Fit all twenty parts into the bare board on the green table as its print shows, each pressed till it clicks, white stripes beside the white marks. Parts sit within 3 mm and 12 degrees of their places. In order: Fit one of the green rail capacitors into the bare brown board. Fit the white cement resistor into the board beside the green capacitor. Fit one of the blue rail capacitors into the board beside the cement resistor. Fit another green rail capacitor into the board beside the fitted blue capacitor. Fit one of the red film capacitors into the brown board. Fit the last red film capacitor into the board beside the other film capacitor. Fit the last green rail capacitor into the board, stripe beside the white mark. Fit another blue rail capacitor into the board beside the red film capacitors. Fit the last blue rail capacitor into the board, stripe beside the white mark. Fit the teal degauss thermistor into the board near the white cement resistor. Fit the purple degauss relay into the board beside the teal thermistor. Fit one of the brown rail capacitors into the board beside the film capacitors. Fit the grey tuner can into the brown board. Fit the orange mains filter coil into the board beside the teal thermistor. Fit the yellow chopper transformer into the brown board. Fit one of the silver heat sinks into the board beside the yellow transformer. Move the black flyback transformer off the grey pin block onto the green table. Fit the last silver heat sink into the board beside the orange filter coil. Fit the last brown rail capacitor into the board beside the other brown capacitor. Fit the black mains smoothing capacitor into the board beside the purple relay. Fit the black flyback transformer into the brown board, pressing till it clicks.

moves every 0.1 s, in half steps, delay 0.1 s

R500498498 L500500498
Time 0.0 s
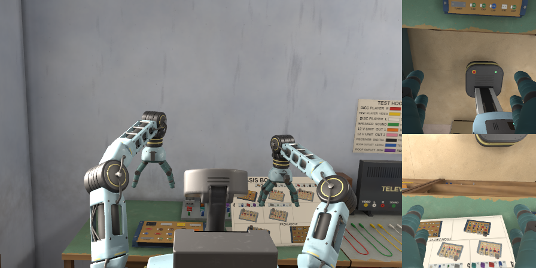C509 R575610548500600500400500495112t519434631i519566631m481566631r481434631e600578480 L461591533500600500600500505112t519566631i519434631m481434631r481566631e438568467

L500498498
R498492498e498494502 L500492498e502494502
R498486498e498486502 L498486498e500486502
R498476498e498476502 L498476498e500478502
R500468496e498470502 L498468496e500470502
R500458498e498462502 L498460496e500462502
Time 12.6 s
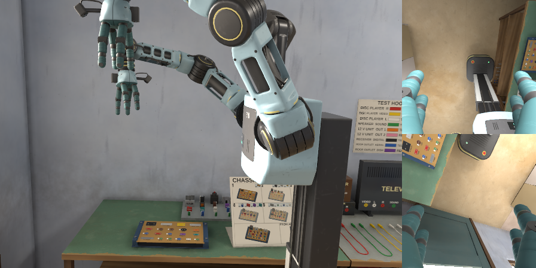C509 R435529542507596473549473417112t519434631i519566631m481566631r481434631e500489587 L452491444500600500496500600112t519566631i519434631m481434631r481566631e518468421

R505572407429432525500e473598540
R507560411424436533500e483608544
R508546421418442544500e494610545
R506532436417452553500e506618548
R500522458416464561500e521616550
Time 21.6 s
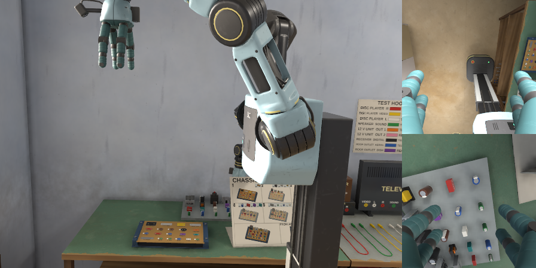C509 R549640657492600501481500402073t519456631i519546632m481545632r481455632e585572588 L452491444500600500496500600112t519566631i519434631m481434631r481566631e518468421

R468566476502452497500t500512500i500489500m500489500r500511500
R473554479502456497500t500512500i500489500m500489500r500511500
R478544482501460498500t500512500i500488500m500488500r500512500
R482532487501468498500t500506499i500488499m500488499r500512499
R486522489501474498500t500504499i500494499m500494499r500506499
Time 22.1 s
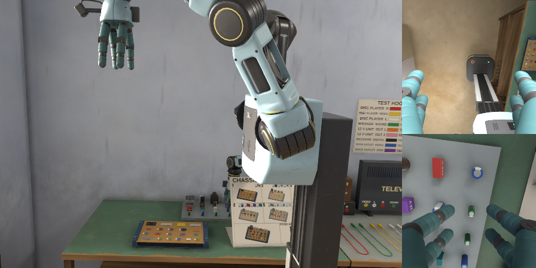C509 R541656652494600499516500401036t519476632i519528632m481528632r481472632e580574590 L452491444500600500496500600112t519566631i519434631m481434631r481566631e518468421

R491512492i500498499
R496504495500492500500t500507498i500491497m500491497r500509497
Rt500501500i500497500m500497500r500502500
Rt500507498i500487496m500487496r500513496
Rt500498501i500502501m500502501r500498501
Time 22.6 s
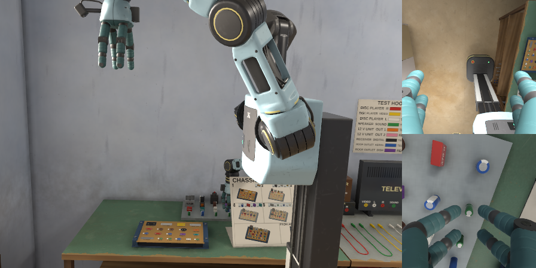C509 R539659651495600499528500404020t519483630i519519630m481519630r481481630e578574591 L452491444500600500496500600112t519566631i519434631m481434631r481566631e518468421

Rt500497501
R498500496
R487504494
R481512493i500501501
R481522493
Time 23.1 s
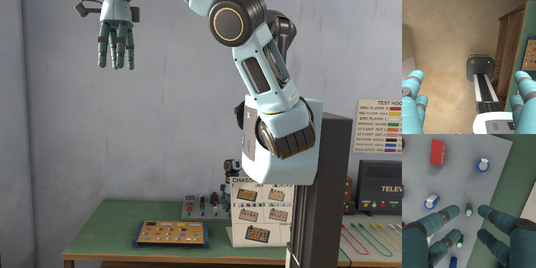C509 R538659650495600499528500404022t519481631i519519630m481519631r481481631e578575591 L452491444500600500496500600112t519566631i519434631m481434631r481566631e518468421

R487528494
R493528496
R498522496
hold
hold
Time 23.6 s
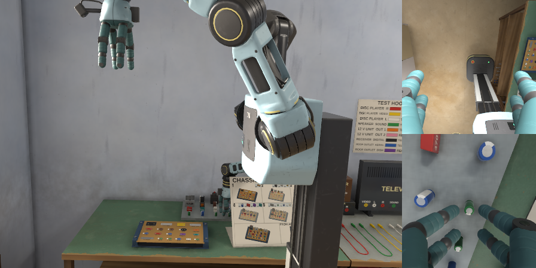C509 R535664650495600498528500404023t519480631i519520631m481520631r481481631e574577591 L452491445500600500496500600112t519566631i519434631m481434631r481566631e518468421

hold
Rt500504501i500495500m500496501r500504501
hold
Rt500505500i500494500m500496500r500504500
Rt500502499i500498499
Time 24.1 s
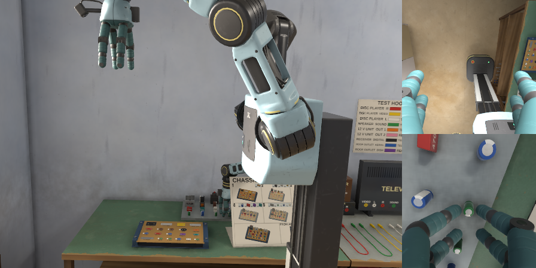C509 R535665649495600499528500404017t519483632i519517631m481517631r481483631e574577591 L452491444500600500496500600112t519566631i519434631m481434631r481566631e518468421

Rt500506498i500492497m500491497r500509497
Rt500503500i500498500m500497500r500503500
Rt500506498i500491497m500492497r500508497
Rt500511495i500482492m500485493r500515493
Rt500514493i500477488m500481490r500519490
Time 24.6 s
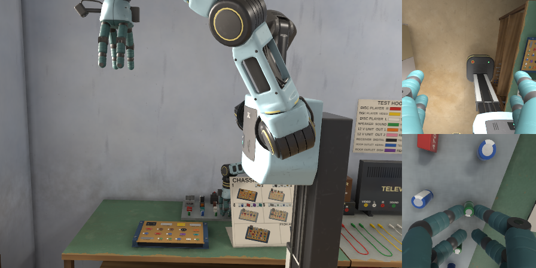C509 R535665649495600499528500404008t519488631i519512631m481509629r481491629e574577591 L452491444500600500496500600112t519566631i519434631m481434631r481566631e518468421

Rt500512494i500480490m500487493r500513493
Rt500513494i500478488m500486492r500514492
Ri500477488m500485492
Rr500515492
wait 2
R503486499
R501470498
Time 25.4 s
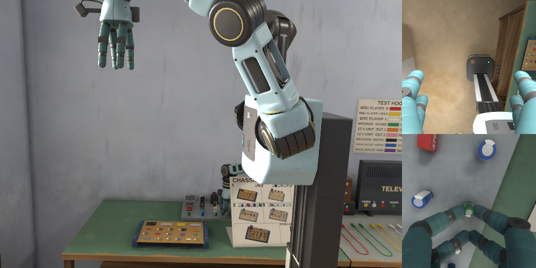C509 R535665649495600499528500404007t519489630i519512630m481505628r481495628e574577591 L452491444500600500496500600112t519566631i519434631m481434631r481566631e518468421

R491450495e520492494
R477436488e520492494
R452428475
R427428463
R405436448
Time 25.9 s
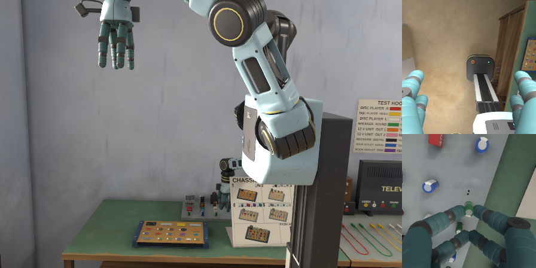C509 R532656648495600499527500404007t519489630i519512630m481505628r481495628e577575590 L453491444500600500496500600112t519566631i519434631m481434631r481566631e518468421

R395446434
R390458422
R393468410499498502500
R402476399e472526488
R413484389e475528480
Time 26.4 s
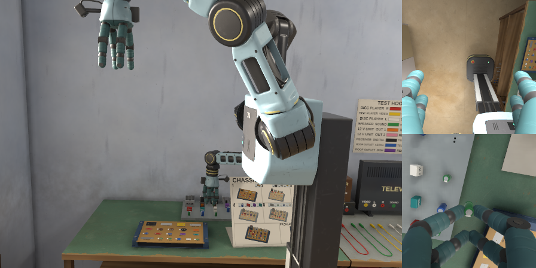C509 R512646635496600499528500404007t519489630i519511630m481505628r481495628e575577590 L452491445500600500496500600112t519566631i519434631m481434631r481566631e518468421

R426492378e480530471
R440498371e485526467
R456506364e495526462
R470512360e501524456
R484520360497498501500e508522451
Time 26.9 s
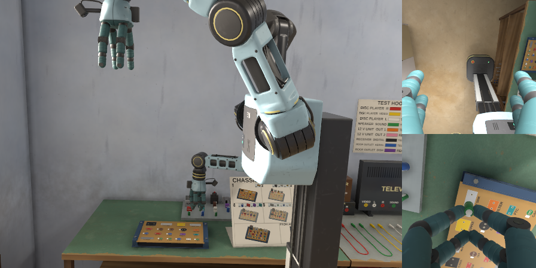C509 R498644611495600499528501404007t519489630i519511630m481505628r481495628e572582585 L452491444500600500496500600112t519566631i519434631m481434631r481566631e518468421

R496526364e512518449
R504532377i500476487e514514450
R510534394
R512534418
R511532439
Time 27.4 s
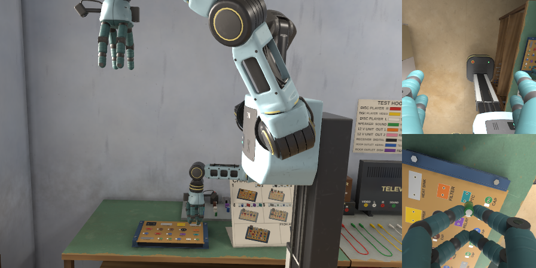C509 R496650585495600499529500404006t519489630i519511630m481505628r481495628e574586575 L452491444500600500496500600112t519566631i519434631m481434631r481566631e518468421

R507522465
R506512483500500500500
hold
hold
hold
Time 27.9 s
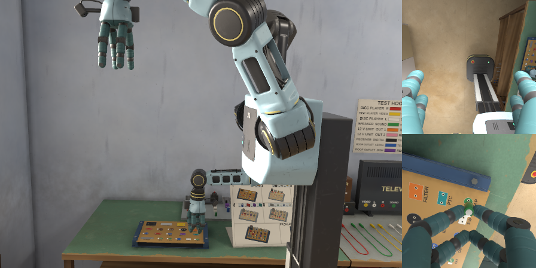C509 R498654577495600499529500404006t519489630i519511630m481505628r481495628e576586572 L452491444500600500496500600112t519566631i519434631m481434631r481566631e518468421

hold
hold
hold
R502500501
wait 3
R494508499498500499500
R489516498497500498500
R489524498
R494524499
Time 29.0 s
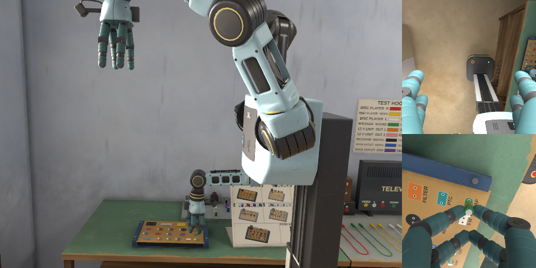C509 R497655577496600498529499404006t519489630i519511630m481505628r481495628e574587572 L453491444500600500496500600112t519566631i519434631m481434631r481566631e518468421

R499518497
hold
hold
hold
hold
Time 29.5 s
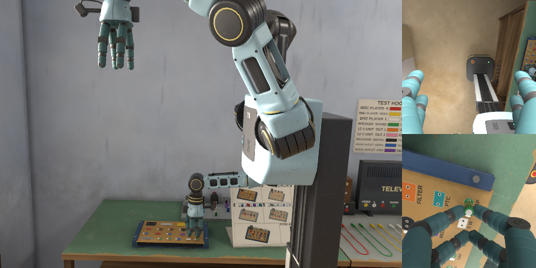C509 R496659577496600497529498404006t519489630i519511630m481505628r481495628e573588572 L452491444500600500496500600112t519566631i519434631m481434631r481566631e518468421

hold
R502502501
R502504501
R502506501
R503508499
R503510499
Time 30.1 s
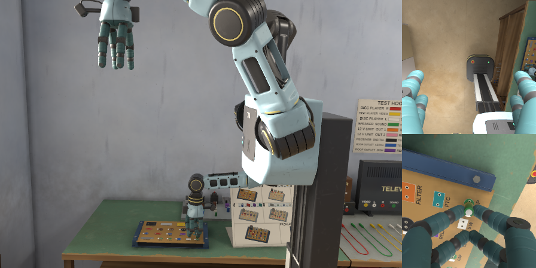C509 R496659577496600497529498404006t519489630i519511630m481505628r481495628e573588572 L452491444500600500496500600112t519566631i519434631m481434631r481566631e518468421

R503512499
R502512501
R502514501
hold
hold
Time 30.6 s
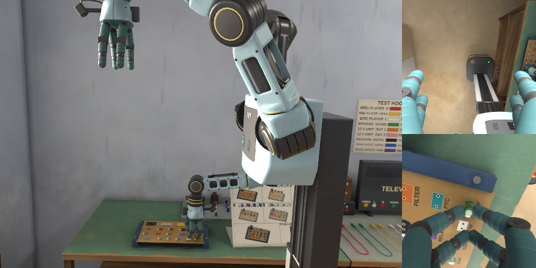C509 R496661577496600497529498404006t519489630i519511630m481505628r481495628e572588572 L453491444500600500496500600112t519566631i519434631m481434631r481566631e518468421

hold
R502504501
R502500501t500509496i500482491m500489494r500511494
Rt500503499i500494497m500496498r500504498
R502498501t500499500i500501500m500501500r500499500
Rt500497500i500503500m500503500r500497500
R503494499t500497500i500503500m500503500r500497500
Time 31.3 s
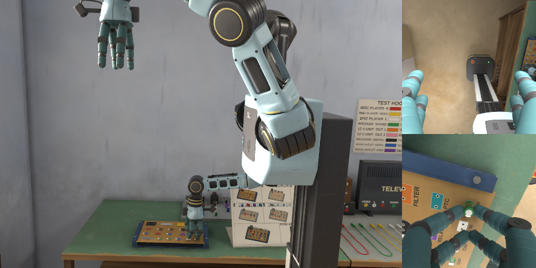C509 R496661577497600497529498404008t519488630i519512630m481506628r481494628e572588572 L452491444500600500496500600112t519566631i519434631m481434631r481566631e518468421

R503482499e504500493
R502468504499502502500
R504460524t500499500i500501500m500505501r500495501
R507456551499504502500t500497501i500503501m500508503r500492503
R509458585501506503500t500497501m500508503r500492503
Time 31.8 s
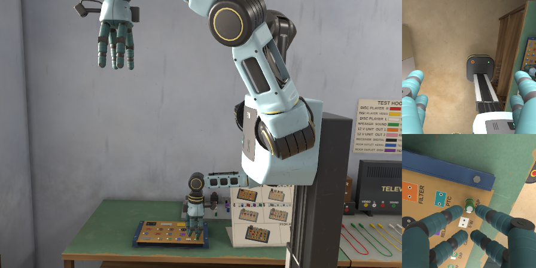C509 R496657578496600497528498404015t519485630i519516630m481510628r481490628e573587571 L452491444500600500496500600112t519566631i519434631m481434631r481566631e518468421

R513462610500508504500i500503501m500506502r500494502
R516466629500510504500e504482540
R521468636500510504500t500499500e500482539
R525472641501512505500e498482538
R527474640501512505500m500501500r500499500e497480540
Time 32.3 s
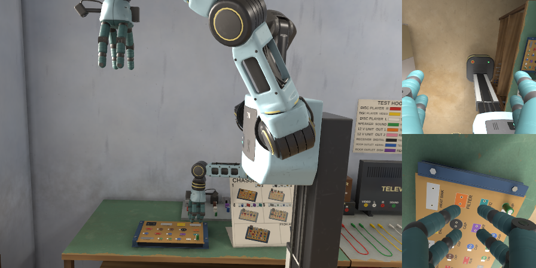C509 R498650599493600496523498403021t519482631i519519631m481518631r481482631e574584579 L452491444500600500496500600112t519566631i519434631m481434631r481566631e518468421

R532478641501512505500e494480541
R536480638501512505500e491480541
R543482638501512505500e489480542
R548486637501512505500e487480541
R555492634503512507500
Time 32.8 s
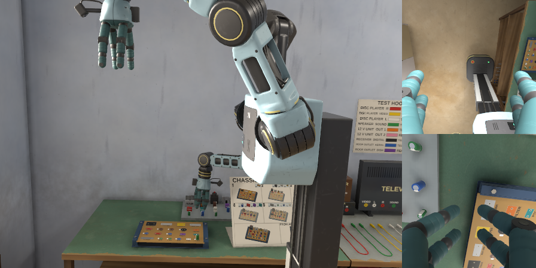C509 R504645628489599496515498401021t519481631i519519631m481519631r481481631e573580588 L452491444500600500496500600112t519566631i519434631m481434631r481566631e518468421

R561500631503512507500
R569512621504512505500
R574526613502512504500
R573542591502510504500
R567554571502510504500
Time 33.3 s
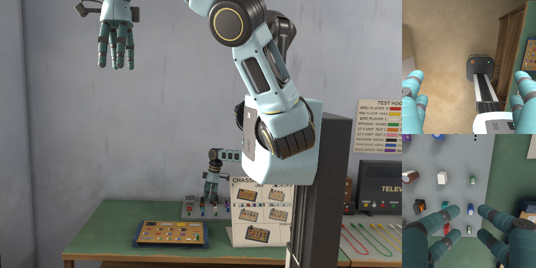C509 R514646652485599497508499400021t519481631i519519631m481519631r481481631e569576596 L452491444500600500496500600112t519566631i519434631m481434631r481566631e518468421

R551558547503508502500
R536552526503506502500
R521536512
R511520502503502499500
hold
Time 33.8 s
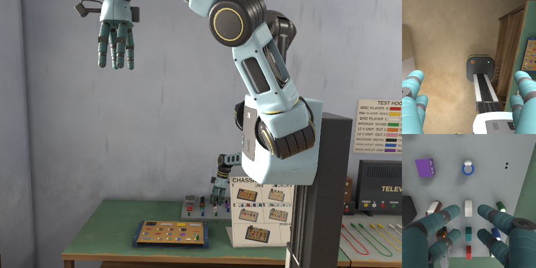C509 R524657665482598499502499400021t519481631i519519631m481519631r481481631e562575600 L452491444500600500496500600112t519566631i519434631m481434631r481566631e518468421

hold
hold
hold
hold
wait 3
R488498497
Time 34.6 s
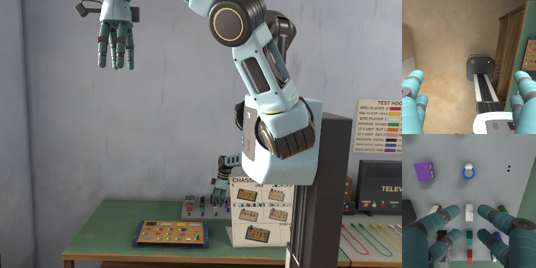C509 R525658665482598500502500400021t519481631i519519631m481519631r481481631e562575599 L452491444500600500496500600112t519566631i519434631m481434631r481566631e518468421

R476502497
R466512498
R466522498
R475526499
R487526499
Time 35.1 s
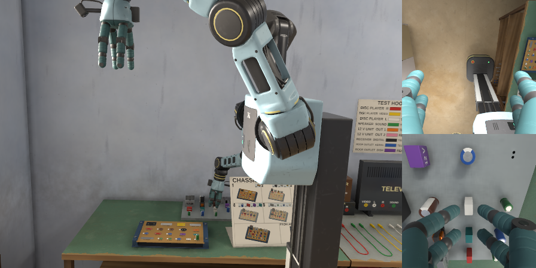C509 R519660665482598500502500400021t519481631i519519631m481519631r481481631e558575600 L452491444500600500496500600112t519566631i519434631m481434631r481566631e518468421

R497518498
hold
hold
Rt500504500i500495500m500496500r500504500
hold
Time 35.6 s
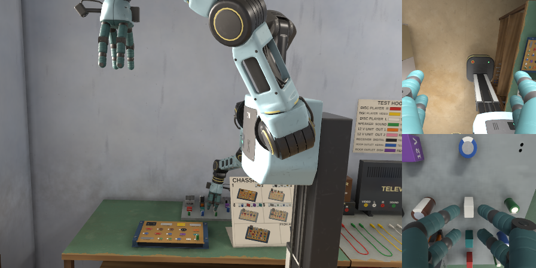C509 R518663665482598500502500400021t519481631i519519631m481519631r481481631e554575601 L452491444500600500496500600112t519566631i519434631m481434631r481566631e518468421

Rt500504500i500495500m500496500r500504500
Rt500504500i500496500m500496500r500504500
Rt500504499i500493498m500494498r500506498
Rt500514494i500478489m500478490r500522490
Rt500523487i500466477m500467479r500533479
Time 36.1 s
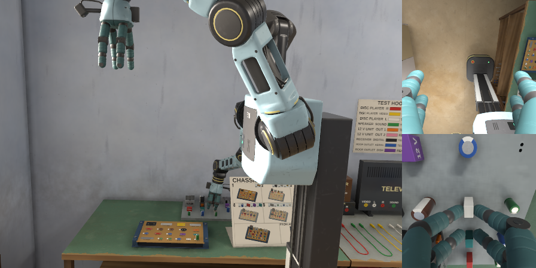C509 R518663665482598500502500400010t519487631i519513631m481513631r481487630e554575601 L452491444500600500496500600112t519566631i519434631m481434631r481566631e518468421

Rt500532478i500456461m500461466r500539466
Rt500532477i500456459m500463465r500537465
Rt500532478i500455459m500462465r500537465
Ri500455458
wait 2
R501484498
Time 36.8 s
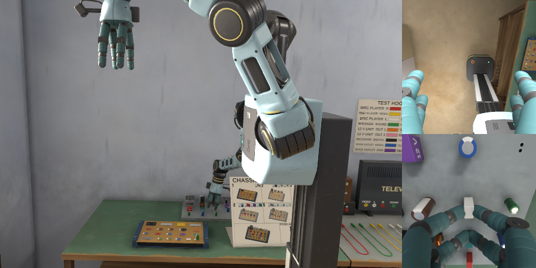C509 R518663665482598500502500400004t519490629i519510630m481504627r481495627e554575601 L452491444500600500496500600112t519566631i519434631m481434631r481566631e518468421

R500468496
R493446489
R484432476
R466422452
R448422427e551512466
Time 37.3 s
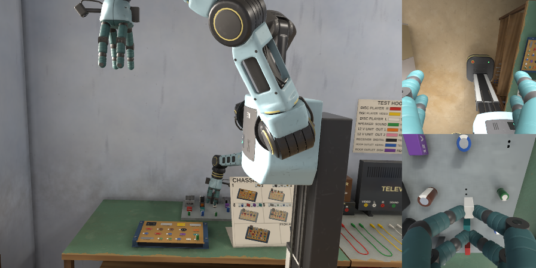C509 R517655663482598500502500400004t519490629i519510630m481504627r481495627e560575600 L452491444500600500496500600112t519566631i519434631m481434631r481566631e518468421

R434430404e541518459
R427442388
R426454378
R430466372
R436474366
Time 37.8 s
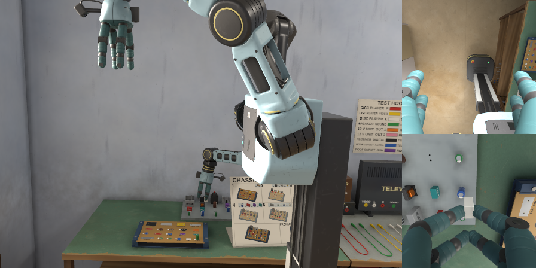C509 R505643646483599501501501400004t519490629i519510630m481504627r481495627e569578592 L452491444500600500496500600112t519566631i519434631m481434631r481566631e518468421

R439482361
R446488357e505526454
R451496356e502528450
R460504354e502526447
R465510353e504524447
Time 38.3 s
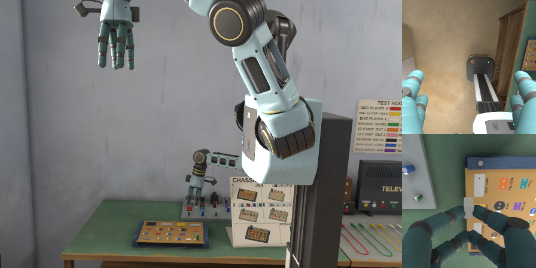C509 R493640616483598501501501400004t519490629i519510630m481504627r481495627e572583583 L452491444500600500496500600112t519566631i519434631m481434631r481566631e518468421

R474520353e505522445
R482528356e506520443
R488538369e505516445
R493544388e504514451
R497546416e500510461
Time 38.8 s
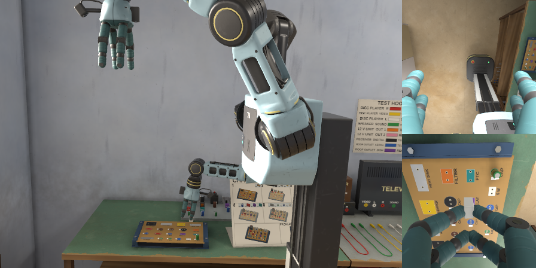C509 R488646587482598501501501400004t519490629i519510630m481504627r481495627e573587572 L452491444500600500496500600112t519566631i519434631m481434631r481566631e518468421

R500542442
R502530466
hold
hold
hold
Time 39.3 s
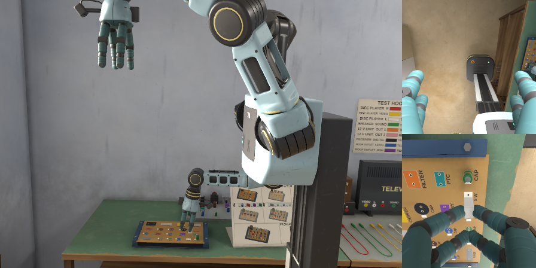C509 R488652578482598500502500400004t519490629i519510630m481504627r481495627e573589566 L452491444500600500496500600112t519566631i519434631m481434631r481566631e518468421

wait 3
R502498501
hold
hold
R497508501500494500500t500531480i500455457
R491518499500490500500
R491526499
R494528499500494500500
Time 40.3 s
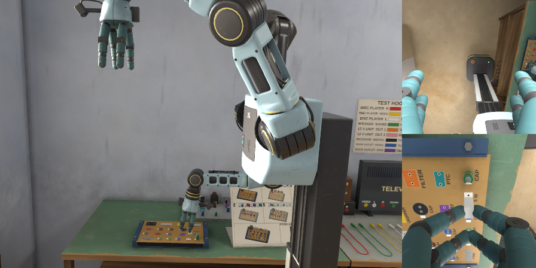C509 R488653578482598499504500400004t519489629i519510630m481504627r481495627e573589567 L452491444500600500496500600112t519566631i519434631m481434631r481566631e518468421

R498524499
R501518498
R503514499
R502512501
R502514501
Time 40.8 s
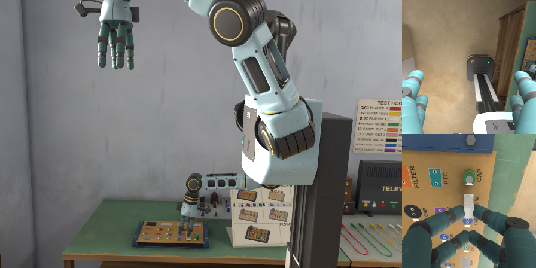C509 R487658578483598499506500400004t519489629i519510630m481504627r481495627e571589568 L452491444500600500496500600112t519566631i519434631m481434631r481566631e518468421

R502516501
R502518501
R502520504
hold
Rt500532478i500455459
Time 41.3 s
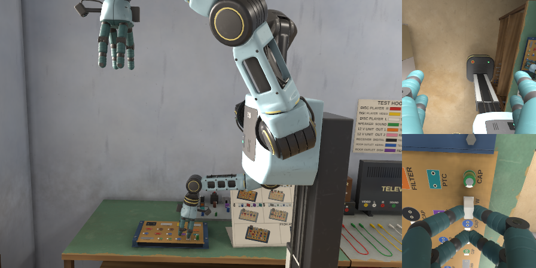C509 R487660578483598499506500400004t519489629i519510630m481504627r481495627e570590568 L453491444500600500496500600112t519566631i519434631m481434631r481566631e518468421

hold
R502518501499500502500
hold
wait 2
R502508501
R502500501t500525485i500463472m500469476r500531476
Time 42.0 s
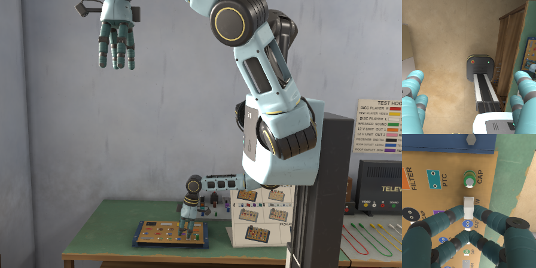C509 R487660578483598499506500400004t519489629i519510630m481504627r481495627e570590568 L453491443500600500496500600112t519566631i519434631m481434631r481566631e518468421

R502498501t500509496i500485493m500488494r500512494
Rt500499500i500501500m500501500r500499500
R503498499t500497500i500503500m500503500r500497500
R503494499
R503482499
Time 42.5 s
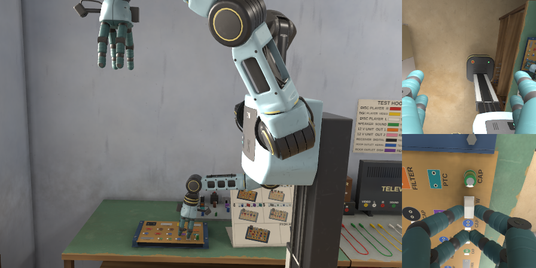C509 R487659578483598499506500400009t519487629i519513630m481507628r481493628e571590568 L452491444500600500496500600112t519566631i519434631m481434631r481566631e518468421

R503468499e505498496
R501448498e505498499
R501434498t500501500i500501500m500501500r500498500e506496501
R501432498t500499501i500502501m500506502r500495502e506496506
R502440501t500498502i500503501m500507503r500493503e503496507
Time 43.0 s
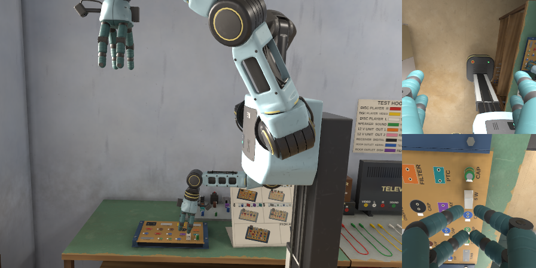C509 R487652578482598499506500400011t519486629i519514630m481508628r481492628e572589568 L452491444500600500496500600112t519566631i519434631m481434631r481566631e518468421

R502460501t500497502m500507503r500493503
Rm500505502
Rt500498500i500502500r500497501
hold
Rr500498500
